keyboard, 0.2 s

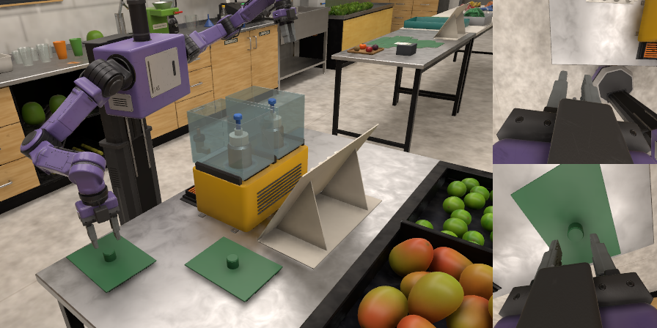R -406 641 866, 1 100 1, -83 1 -56, 48. L 170 292 1727, 19 96 -22, -75 0 -66, 26. Base. Camera 718, -2 45 89, 100 4 0

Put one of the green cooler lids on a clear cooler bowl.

R> a1 f12 e1
